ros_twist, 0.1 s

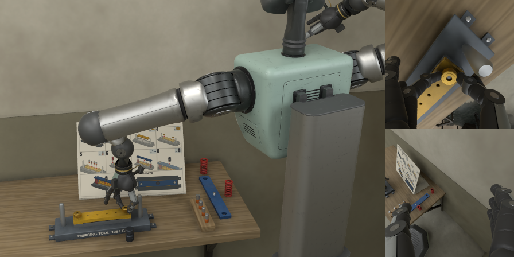R 411 -346 631, 71 33 -62, 51 -85 13, 126, tips 0 -75 145, 23 74 147, 0 74 147, -23 74 147. L 440 377 75, 0 -1 -100, -94 -34 0, 20, tips 0 19 144, 23 -84 142, 0 -19 146, -23 -82 143. Base. Camera -1102 933 1106, 81 -43 -41, -47 -88 1

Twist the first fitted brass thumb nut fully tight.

right_twist: {linear: {x: 0.000, y: 0.000, z: 0.000}, angular: {x: 0.00, y: 0.00, z: 0.00}}
right_gripper: {position: 0.126}
right_thumb: {thumb_x: 0.000, thumb_y: 0.000, thumb_z: 0.000}
right_index: {index_x: 0.000, index_y: 0.000, index_z: 0.000}
right_middle: {middle_x: 0.000, middle_y: 0.000, middle_z: 0.000}
right_ring: {ring_x: 0.000, ring_y: 0.000, ring_z: 0.000}
left_twist: {linear: {x: 0.000, y: 0.000, z: 0.000}, angular: {x: 0.00, y: 0.00, z: 0.00}}
left_gripper: {position: 0.007}
left_thumb: {thumb_x: 0.000, thumb_y: 0.309, thumb_z: 0.163}
left_index: {index_x: 0.000, index_y: -0.016, index_z: -0.008}
left_middle: {middle_x: 0.000, middle_y: -0.429, middle_z: 0.276}
left_ring: {ring_x: 0.000, ring_y: -0.025, ring_z: -0.013}
cmd_vel: {linear: {x: 0.000, y: 0.000}, angular: {z: 0.00}}
